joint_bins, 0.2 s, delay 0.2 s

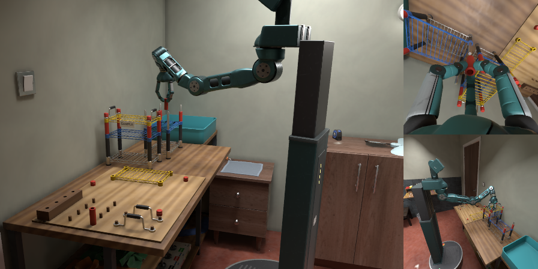R joints -1 69 60 -44 -113 -123, 651 -63 332, 0 0 -100, -19 98 0, 15, tips 0 -16 152, 13 7 153, -14 8 152. Torso joints 661. Base. Camera -429 1420 603, 49 -84 -24, -86 -51 2

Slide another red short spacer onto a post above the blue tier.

128 125 130 127 128 128 1 128 128 128 128 128 128 128 128 128 128 128 128 128
